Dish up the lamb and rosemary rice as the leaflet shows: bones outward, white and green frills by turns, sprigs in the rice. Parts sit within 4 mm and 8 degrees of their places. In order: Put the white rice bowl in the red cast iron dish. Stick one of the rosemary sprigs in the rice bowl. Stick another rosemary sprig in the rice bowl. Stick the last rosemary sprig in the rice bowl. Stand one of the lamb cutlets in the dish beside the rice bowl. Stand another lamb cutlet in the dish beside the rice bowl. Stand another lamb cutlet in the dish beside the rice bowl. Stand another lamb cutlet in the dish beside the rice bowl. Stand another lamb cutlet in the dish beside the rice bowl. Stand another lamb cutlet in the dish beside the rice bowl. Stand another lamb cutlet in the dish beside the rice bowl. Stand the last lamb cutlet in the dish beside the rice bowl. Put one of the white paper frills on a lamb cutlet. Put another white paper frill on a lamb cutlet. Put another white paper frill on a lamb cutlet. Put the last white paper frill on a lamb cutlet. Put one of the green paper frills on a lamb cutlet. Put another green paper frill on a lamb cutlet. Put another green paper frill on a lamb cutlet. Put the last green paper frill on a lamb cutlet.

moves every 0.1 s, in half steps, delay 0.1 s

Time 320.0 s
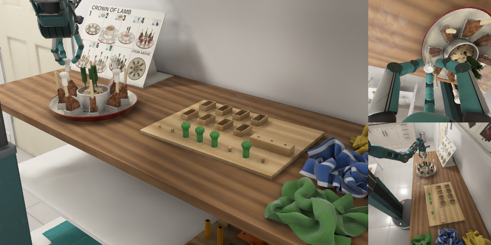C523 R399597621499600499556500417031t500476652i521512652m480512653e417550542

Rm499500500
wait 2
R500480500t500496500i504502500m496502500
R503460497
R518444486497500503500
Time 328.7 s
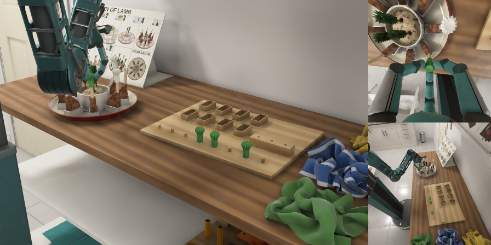C523 R428597577500600506541505409020t500481652i516509652m485508652e427574500

Ri491493495m509493495
Rt500507497i492494496m508494496
Rt500503499i497497499m503498499
Rt500499500i501500500m499500500
hold
Rt500498500i501501500m499501500
Rt500498500i502501500m498501500
Rt500497500i503502500m497502500
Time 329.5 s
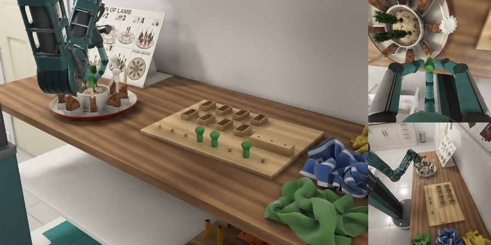C523 R428597577500600506541505409023t500479652i517510653m484509653e427574500

hold
Rt500499500m496502500
hold
Ri501501500
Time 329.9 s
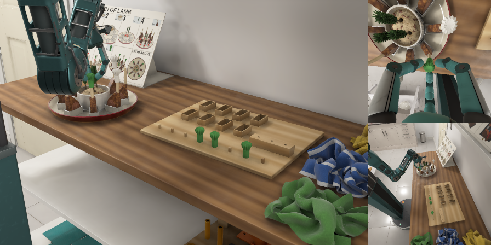C523 R428597577500600506541505409030t500476652i520512653m481511653e427574500

hold
hold
R500482500t500496500i504502500m496502500
R504464499
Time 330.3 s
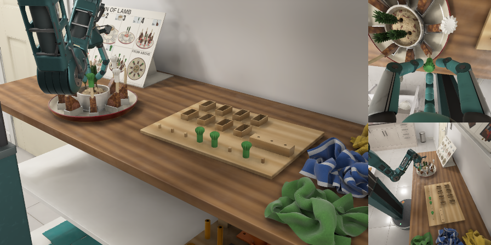C523 R428597577500600506541505409032t500476652i521512653m479512653e427574500

R516448492498500501500
R536446482496502500500
R565458468491506499500
R592476456489508500500
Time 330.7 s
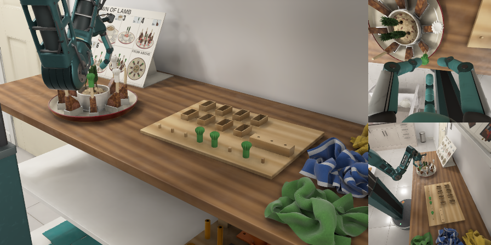C523 R433587574500600505540504408040t500472652i524514653m475514653e429572505

R612496446487510501500
R624510439487510501500
R627522434487510501500
R624528433489510500500
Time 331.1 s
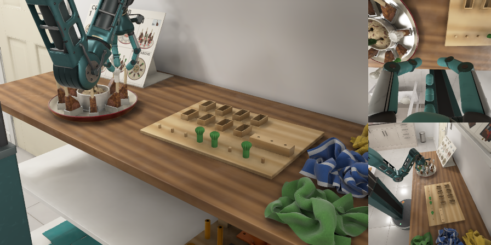C523 R456587563500600497534497406040t500472652i524514653m475514653e437572505

R622530433493510498500
R622532432497510499500
R619536430
R618540429502504499500
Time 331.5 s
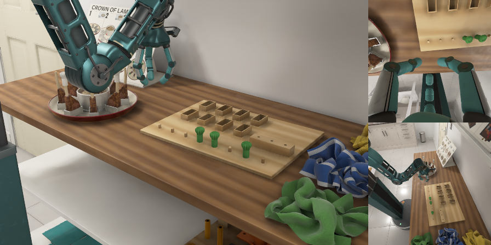C523 R481593549498600493527494404040t500472652i524514653m475514653e445571500

R614548430506504498500
R609556432509502496500
R588568445509502496500
R565574458507502495500
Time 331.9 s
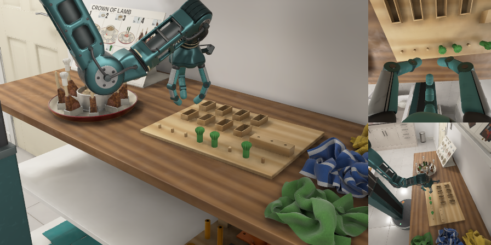C523 R504603534499600498525498403040t500472652i524514653m475514653e452570494

R536566477
R514552492501500497500
R502530499
hold
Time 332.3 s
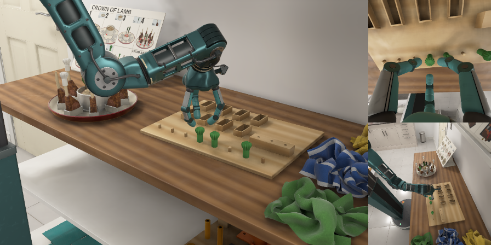C523 R511616530499600500525500403040t500472652i524514653m475514653e454570491

hold
hold
R500512500t500505500i495497500m505497500
R500522500
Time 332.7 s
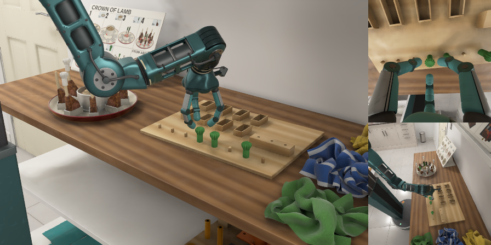C523 R511616530500600500524500403040t500472652i524514653m475514653e453570491

R500528500499500498500t500505500m505497500
R500524500t500505500i495497500m505497500
Rt500505500i495497500m505497500
R500506500t500505500i495497500m505497500
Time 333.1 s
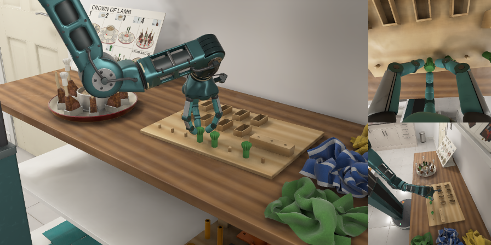C523 R511622530501600500525500403026t500479652i519511653m481511653e453571491

Rt500505500i495497500m505497500
Rt500502499i497498498m503498498
R500500500t500504498i493496496m508496496
Rt500508496i489494493m512493493
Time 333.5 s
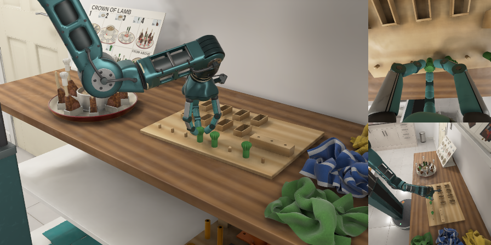C523 R511622530501600500525500403021t500481653i516509653m483510653e452571491

Ri489493494
Rt500508496
R500496500
R500482500
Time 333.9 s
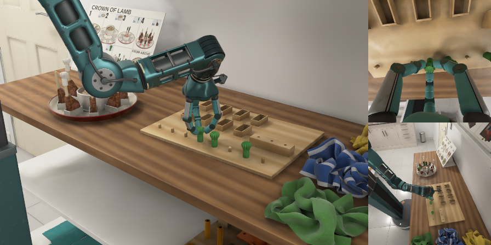C523 R511622530501600500525500403019t500482652i515509652m484509652e452571491

R498464501
R495444508500498500500
R488428520500496500500
R472418543500494500500
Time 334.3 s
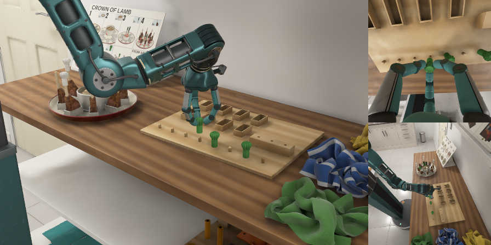C523 R510613531501600500525500403019t500482652i515509652m484509652e453570491

R455416567499490503500
R440422590499488503500
R432432601499488503500
R428444607499490503500
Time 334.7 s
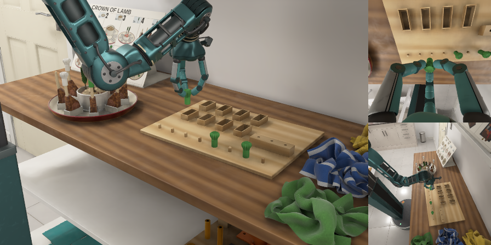C523 R500597545501600500532499405019t500482652i515509652m484509652e455569497

R426450608499492503500
R423454607501494502500
R420456608
R420460608
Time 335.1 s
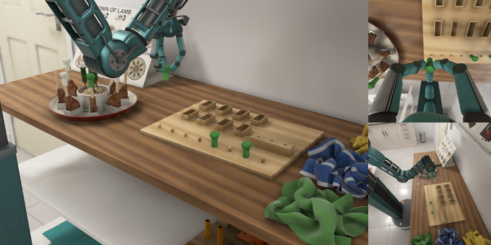C523 R485587568500600499537499407019t500482652i515509652m484509652e454565510

R418462609500504500500
R415466608502508499500
R413474607503510501500
R416486603503512501500
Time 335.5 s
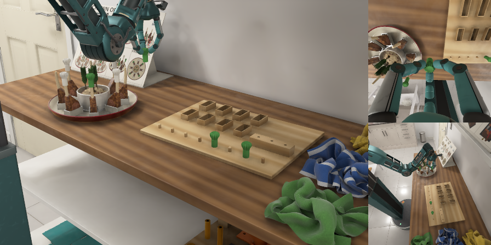C523 R468579590500600499534499406019t500482652i515509652m484509652e449560524

R423500594504514499500
R438522573503512497500
R456540551
R477548528502504499500
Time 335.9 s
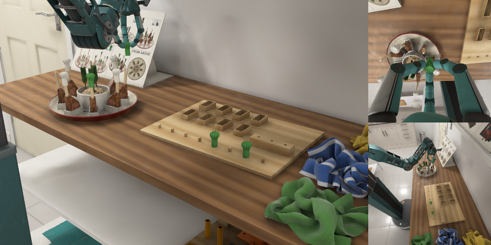C523 R453581607501600499526499403019t500482652i515509652m484509652e441555534

R492544512
R501528502
hold
hold
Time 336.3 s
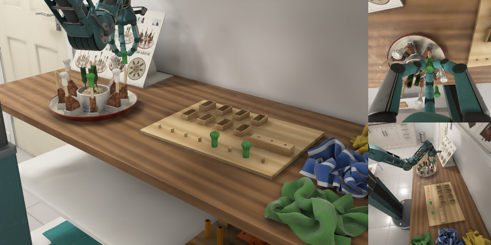C523 R451588610501600500525500403019t500482652i515509652m484509652e439556534

hold
hold
R502504499501500504500
R502506499500500506500
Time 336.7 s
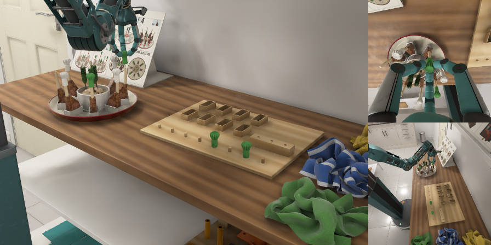C523 R451588610501600500525500403019t500482652i515509652m484509652e439556534

R501510497
R500510500
R500512500
R500512500
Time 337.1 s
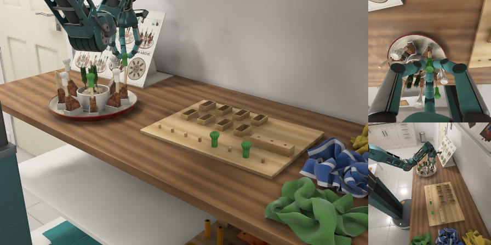C523 R451590610498600500525501403019t500482652i515509652m484509652e439556533

R500512500
R500512500
R500512500
R500512500
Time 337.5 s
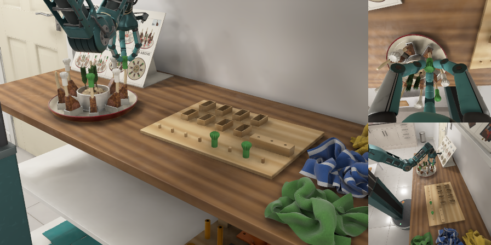C523 R451593610498600500525501403019t500482652i515509652m484509652e439557533

R500512500
R500512500
R500512500i490494495m511493494
R500512500
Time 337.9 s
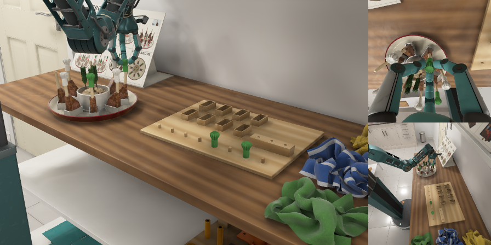C523 R451595610498600500525501403019t500482652i515509652m484509652e439557532

R500512500
R499510498
hold
hold
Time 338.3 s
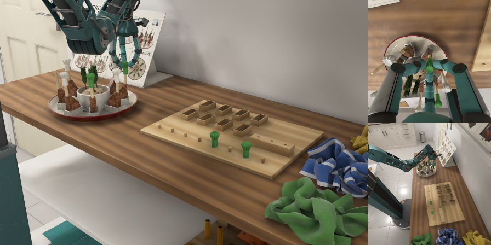C523 R451597610498600501525501403019t500482652i515509652m484509652e439558531

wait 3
Rt500506498i493496497m508495496
Rt500502499i498499499m502498499
Rt500499500i501500500m499500500
Rt500499500i501501500m499501500
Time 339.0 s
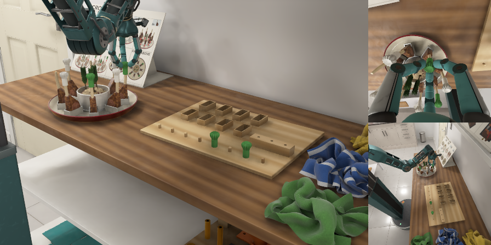C523 R451597610498600501525501403021t500482652i516509652m484509652e439558531

Rt500498500i501501500m498501500
Rt500497500i502501500m498501500
Rt500496500i503502500m497502500
hold
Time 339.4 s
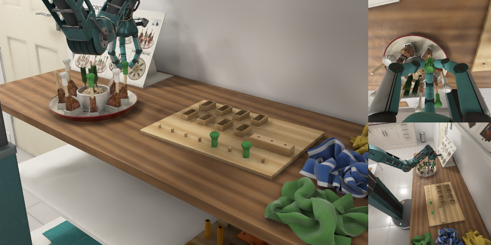C523 R451597610498600500525501403026t500479652i518510652m482511653e439558531

hold
Ri502501500
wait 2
R502480499t500497500i503502500m497502500
R504462499t500495500i503502500m496502500
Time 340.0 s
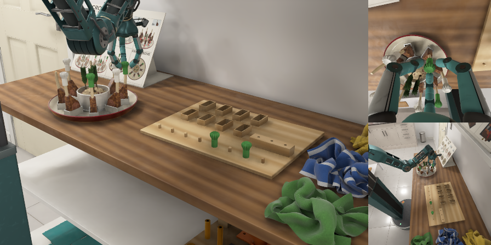C523 R451597610498600500525501403031t500476652i521512652m479512653e439558531

R514446486499500503500t500496500
R528444468495500504500
R552452441492498507500
R572468419491496510500
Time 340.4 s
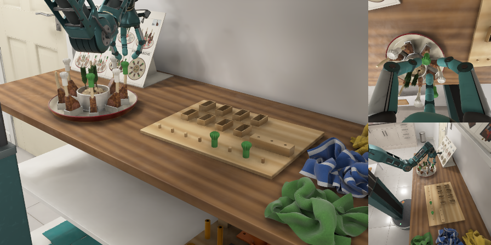C523 R453588607497600500525500403039t500472652i524514652m476514653e441557532

R586490400489496511500
R591504392491496510500
R593516387493496509500
R592520387494498507500
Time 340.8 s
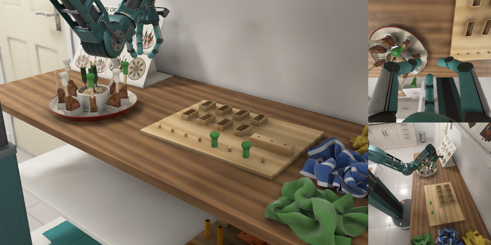C523 R469584588490599494527496404039t500472652i524514652m476514653e451559525

R590524388
R589526386498500501500
R587530387502502499500
R587532387503502497500
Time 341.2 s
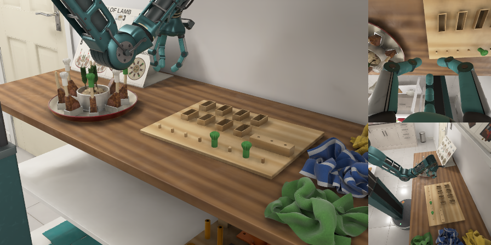C523 R488589565487599492528496404039t500472652i524514652m476514653e458562513

R585534388503502492500
R583538388505504490500
R578548391506504489500
R574558396506502487500
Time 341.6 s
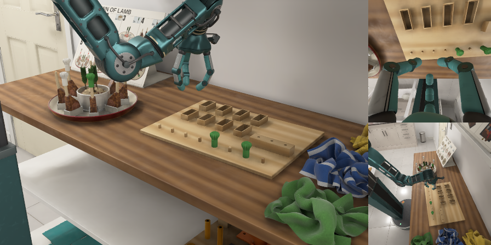C523 R506596542491600496526498403039t500472652i524514652m476514653e462565500

R561568414506500487500
R546574437505502490500
R525568465
R511552485500500496500
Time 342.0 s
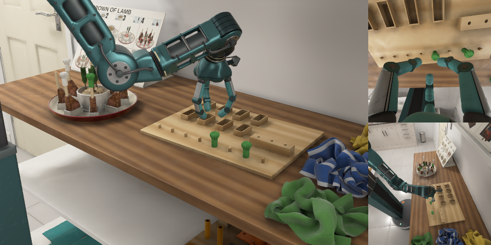C523 R519609524498600500525501403039t500472652i524514652m476514653e462567490

R503530497
hold
hold
hold
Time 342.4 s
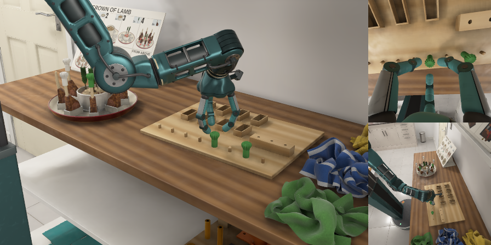C523 R520617522500600501525501403039t500472652i524514652m476514653e461568489

R500512500t500505500i496498500m505497500
R500522500498500501500
R498526501i496498500m505497500
R500522500t500505500i496497500m505497500
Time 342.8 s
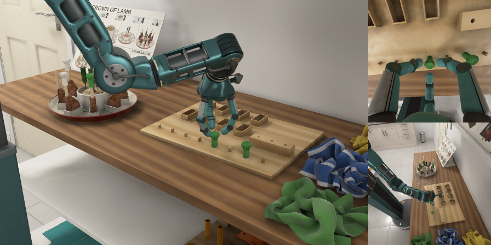C523 R520620522500600500525500403032t500476652i521512653m479512653e460568489

R500514500i496497500m505497500
R500506500t500504500i496497500m505497500
R500500500t500505500i495497500m505497500
Rt500501500i499499500m502499499
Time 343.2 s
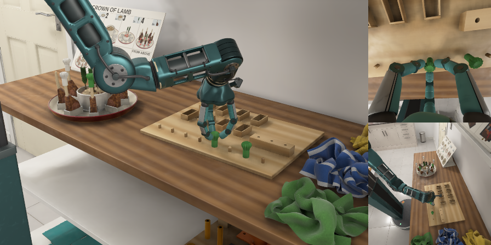C523 R520622522500600500525500403023t500480652i517510653m484509653e460568489

Rt500503499i495497498m506497497
Rt500506497i491495495m510494494
Rt500509495i488493493m512493493
Rt500508496
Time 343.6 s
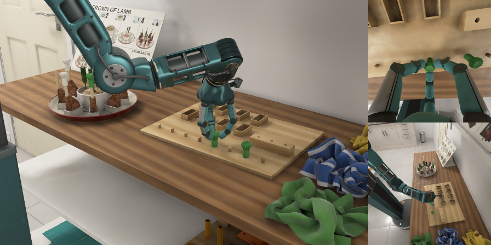C523 R520622522500600500525500403020t500481652i516509653m485509652e460568489

R500496500m511494494
R500482500i490494495
R498464501
R492448507t500505498i493496497m507496497
